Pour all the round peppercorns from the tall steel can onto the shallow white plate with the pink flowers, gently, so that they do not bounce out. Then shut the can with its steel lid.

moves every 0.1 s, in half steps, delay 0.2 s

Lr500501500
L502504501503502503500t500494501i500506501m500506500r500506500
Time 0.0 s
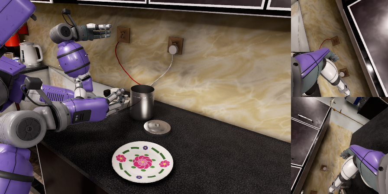C523 R474550385503487599597525500096t515488623i521606624m504606625r487607622e425602288 L460524507596487525522476405096t515512623i521394624m504394625r487393622e443597460

L505512504506506508500t500489501i500511501m500512500r500512500
L509524508513510513500t500488501i500512501m500512500r500512500
L514534511518514520500t500487500i500512500m500512500r500512500
L515542513522518523500t500488500i500511500m500512500r500512500
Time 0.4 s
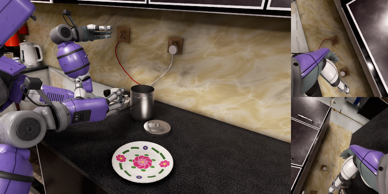C523 R474550384503487599597525500096t515488623i521606624m504606625r487607622e425602288 L461526507597490522520480404086t515504624i521403626m504402625r487402622e442598461

L517542514523520526500t500488500i500511500m500512500r500512500
L517542514524520527500t500488500i500511500m500512500r500512500
L518542512525520526500t500489500i500511500m500512500r500512500
L518542512524518525500t500490500i500511500m500511500r500510500
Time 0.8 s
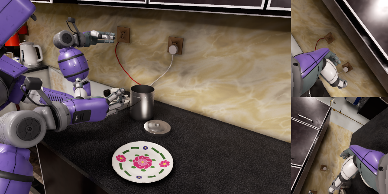C523 R474550385503487599597525500096t515488623i521606624m504606625r487607622e425602288 L465535509600504509509498400057t515489624i521418626m504417625r488417622e437604465

L520542514523518526500t500493500i500506500m500505500r500505500
L520542514523518526500t500498500i500504500m500503500r500503500
L518542512524520525500t500501500
L518542512524520525500t500496499i500504499m500503499
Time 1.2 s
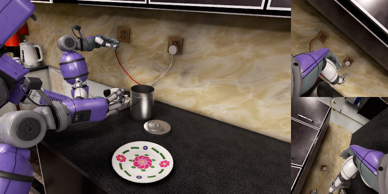C523 R474550385503487599597525500096t515488623i521606624m504606625r487607622e425602288 L469545511597523498494515401034t515478624i521429626m504429625r488428622e431610471

L521542512523520526500t500498500i500500499m500501500
L521542512523518526500i500499500
L521542512524518525500
L521540509524518525500
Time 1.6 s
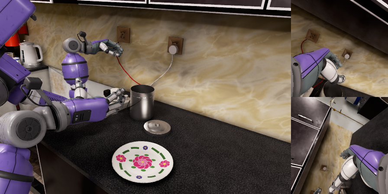C523 R474550385503487599597525500096t515488623i521606624m504606625r487607622e425602288 L473554514590542490476529407030t515476624i521431625m504431625r488429622e425614476

L521540509523520526500
L521540509523520526500
L522542511524518525500
L522544511524518525500
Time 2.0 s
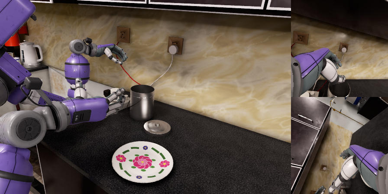C523 R474550385503487599597525500096t515488623i521606624m504606625r487607622e425602288 L476564516579560486457537417031t515476624i521430625m504430625r488429622e420616481

L521542509524518525500
L521542509523520526500
L521542509523520526500
L521544509524518525500
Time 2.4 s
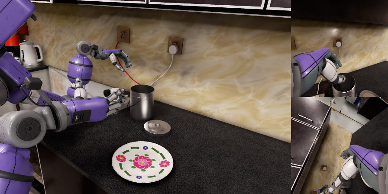C523 R474550385503487599597525500096t515488623i521606624m504606625r487607622e425602288 L481573518564576489440541431031t515476624i521430625m504430625r488429622e415616486

L522544508524518525500
L522544508524518525500
L519544508524520525500
L518544507523520526500
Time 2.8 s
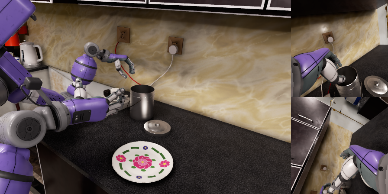C523 R474550385503487599597525500096t515488623i521606624m504606625r487607622e425602288 L484583520547588494424538448031t515476624i521430625m504430625r488429622e411614490

L518544507523518526500
L516538505519516521500
L512528502514512514500
L504516501509506508500
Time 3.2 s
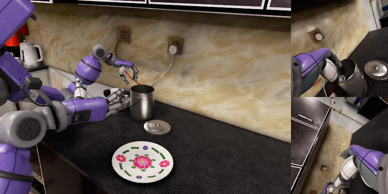C523 R474550385503487599597525500096t515488623i521606624m504606625r487607622e425602288 L488593522529595504411529465031t515476624i521430625m504430625r488429622e409611494

L502506501
L500500500500500500500
hold
L500500500
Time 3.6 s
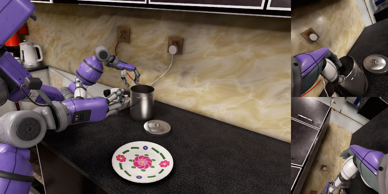C523 R474550385503487599597525500096t515488623i521606624m504606625r487607622e425602288 L488596523525597508408526470031t515476624i521430625m504430625r488429622e408611495

L497508503
L494522508
L492538509
L494554508t500499500i500501500m500501500r500501500
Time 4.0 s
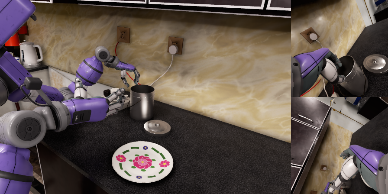C523 R474550384503487599597525500096t515488623i521606624m504606625r487607622e425602288 L488597523525597508408526470031t515476624i521430625m504430625r488429622e408611495

L497562503t500495500i500505500m500505500r500505500
L499568502i500505500m500505500r500505500
L500560500t500495500i500505500m500505500r500505500
L500552500t500495500i500505500m500505500r500505500
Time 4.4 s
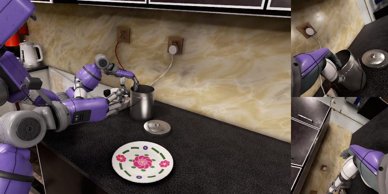C523 R474550385503487599597525500096t515488623i521606624m504606625r487607622e425602288 L487608524525597508408526470026t515474624i521433625m504433625r488432622e403617493

L500540500i500505500m500505500r500505500
L500532500t500496500i500505500m500505500r500503500
L500520500t500496500i500506500m500505500r500499500
Lt500495500i500506500m500505500r500499500
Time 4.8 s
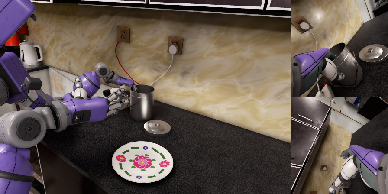C523 R474550384503487599597525500096t515488623i521606624m504606625r487607622e425602288 L487618524525596508408526470014t515468624i521439626m504439625r488437622e399622490

Lt500495500i500506500m500505500
Lt500495500i500506500m500501500
Lt499495500m500500499
Lt500498500m500502499r500501500
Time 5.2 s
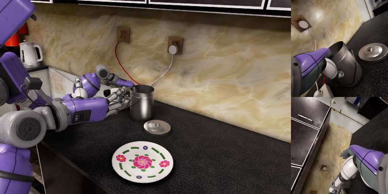C523 R474550384503487599597525500096t515488623i521606624m504606625r487607622e425602288 L487620524525597508408526470003t516463625i521446626m504444626r488437622e399624490

Lt501488495i499509496m500506497r500503499
Lt503476489i499515493m500510496r500504499
Lt504469483i498519490m501511495r500505498
Lt504470484i498517491
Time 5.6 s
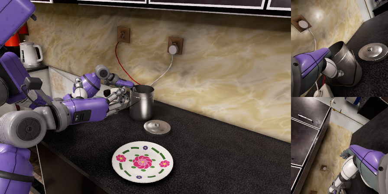C523 R474550385503487599597525500096t515488623i521606624m504606625r487607622e425602288 L487620524525597508408526470000t515461624i521448626m504445625r488438622e399623490

Lt504470485i497518492
Li497518491
Li499519491r500502500
hold
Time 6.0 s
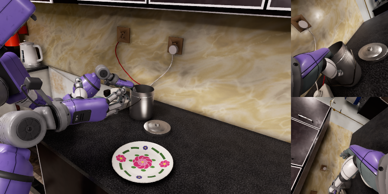C523 R474550385503487599597525500096t515488623i521606624m504606625r487607622e425602288 L487620524525597508408526470000t514459623i520448626m505446625r487441621e399624490

hold
L500488497
L501478496
L502460488497498503500t506470485r500502499
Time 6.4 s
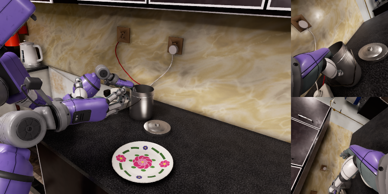C523 R474550385503487599597525500096t515488623i521606624m504606625r487607622e425602288 L487620524525597508408526470000t514459624i521449625m505446625r487441621e399624490

L503446477492494506500
L508434462487490510500e553462502
L511434452480486515500
L516438443476484519500
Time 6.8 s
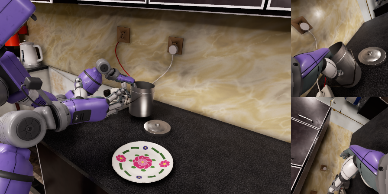C523 R474550385503487599597525500096t515488623i521606624m504606625r487607622e425602288 L488612521521598505408521466000t515460624i521449625m505446625r487442621e402620491

L514444439475482521500
L515452435474482520500
L516458430472482518500
L517462429469484519500e534444502
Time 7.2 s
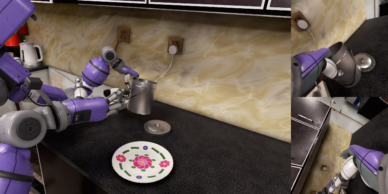C523 R474550385503487599597525500096t515488623i521606624m504606625r487607622e425602288 L490600508507599489412501453000t515459624i521448626m505446625r487442620e416609490

L515468427469484519500e506432533
L512474432469484519500t506471485i498520490r500500501e498432537
L513478428469484519500e504440521
L515482425469484519500r501502500e509450508
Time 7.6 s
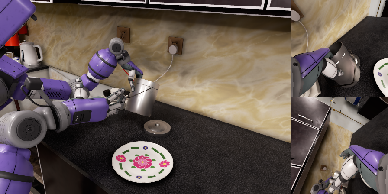C523 R474550385503487599597525500096t515488623i521606624m504606625r487607622e425602288 L493593492496595468420478445000t515459624i521448626m505446625r487442620e424597490

L515486425468486517500e515460497
L515490425468486517500m500508496r500503499e520470488
L516492423468486517500e522478482
L515496419468486520500e525486476
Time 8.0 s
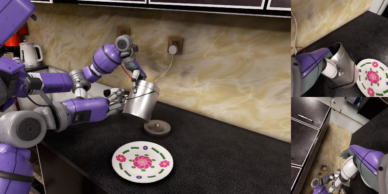C523 R474550385503487599597525500096t515488623i521606624m504606625r487607622e425602288 L496589476488584447430455444000t516459623i520447626m505447625r488444621e426586492

L512500416469486519500e522494476
L511502411469486522500e516492480
L509504407469486522500t505472486i499522489r500501500e511490486
L508508408469486522500e509492489
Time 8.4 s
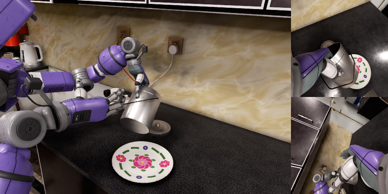C523 R474550385503487599597525500096t515488623i521606624m504606625r487607622e425602288 L499588458484568428444434450000t516458623i520447626m505447625r488445620e431583488

L508510405469484522500e508494491
L508510408469484522500e511498486
L508512411471484520500r500502499
L510514415471484520500
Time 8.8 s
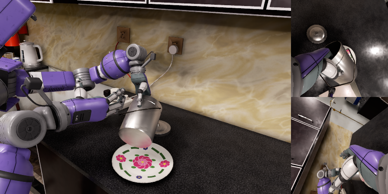C523 R474550385503487599597525500096t515488623i521606624m504606625r487607622e425602288 L501589438483548414461417461000t516459623i521447626m505447625r488446620e434581485

L511516421469484522500
L511514429469484522500
L511518436469484519500
L509522438469482519500m500507497
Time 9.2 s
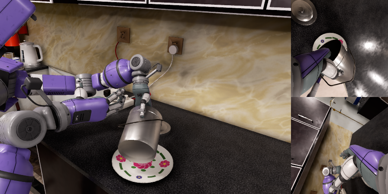C523 R474550385503487599597525500096t515488623i521606624m504606625r487607622e425602288 L504591420488526404478405477000t516459624i522447626m505447625r487446620e437586479

L508522442469482519500
L507524444470482517500
L505524450473482514500
L502520463478486511500
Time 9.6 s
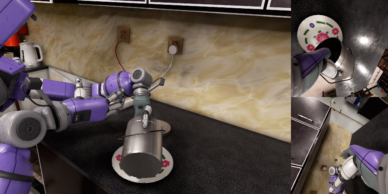C523 R474550385503487599597525500096t515488623i521606624m504606625r487607622e425602288 L506595407499504400492400497000t516460624i521448626m504447625r487446620e437595474

L502514478485490506500
L500506490492496504500
hold
L500498500
